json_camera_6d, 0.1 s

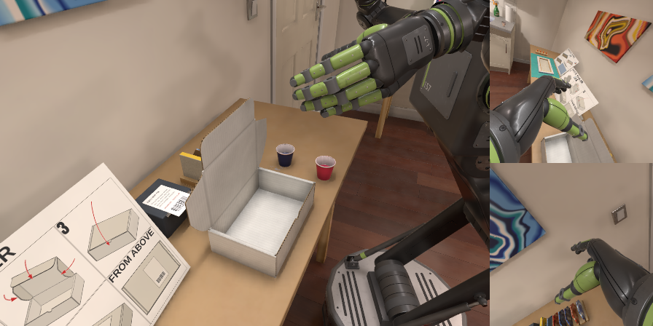R 114 -522 920, -81 58 -6, -43 -52 74, 96, tips 15 -12 123, 23 106 124, 6 106 125, -10 39 70, -21 39 65. L 98 -127 432, -77 13 63, 49 -51 71, 96, tips 15 12 123, 21 -106 124, 4 -106 125, -13 -107 122, -28 -104 102. Base. Camera 614, -5 -80 -60
{"right": {"position": [0.114, -0.522, 0.920], "rotation": [-0.397, -0.622, -0.675, -0.429, -0.524, 0.736], "gripper": 0.096, "thumb": [0.015, -0.012, 0.123], "index": [0.023, 0.106, 0.124], "middle": [0.006, 0.106, 0.125], "ring": [-0.010, 0.039, 0.070], "little": [-0.021, 0.039, 0.065]}, "left": {"position": [0.098, -0.127, 0.432], "rotation": [-0.415, -0.849, -0.327, 0.489, -0.511, 0.707], "gripper": 0.096, "thumb": [0.015, 0.012, 0.123], "index": [0.021, -0.106, 0.124], "middle": [0.004, -0.106, 0.125], "ring": [-0.013, -0.107, 0.122], "little": [-0.028, -0.104, 0.102]}, "base": [0.000, 0.000, 0.000]}

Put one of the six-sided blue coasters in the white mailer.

{"right": {"position": [0.114, -0.522, 0.921], "rotation": [-0.396, -0.622, -0.675, -0.429, -0.525, 0.735], "gripper": 0.096, "thumb": [0.015, -0.009, 0.124], "index": [0.024, 0.102, 0.125], "middle": [0.006, 0.102, 0.125], "ring": [-0.010, 0.040, 0.066], "little": [-0.021, 0.039, 0.060]}, "left": {"position": [0.098, -0.127, 0.432], "rotation": [-0.414, -0.849, -0.328, 0.489, -0.511, 0.707], "gripper": 0.096, "thumb": [0.015, 0.009, 0.124], "index": [0.021, -0.103, 0.125], "middle": [0.004, -0.102, 0.125], "ring": [-0.013, -0.103, 0.122], "little": [-0.028, -0.102, 0.103]}, "base": [0.000, 0.000, 0.000]}
